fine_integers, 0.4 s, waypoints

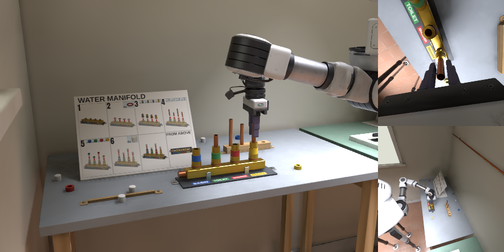R 611 -29 964, 0 0 -100, 78 -62 0, 23. Base. Camera -32 1021 1292, 65 -72 -24, -75 -66 -2
61056,-2887,96366,28259,13630,-16,2346,0,0,0

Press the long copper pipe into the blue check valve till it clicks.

61042,-2852,97308,28250,13650,-15,3206,-2,24,1
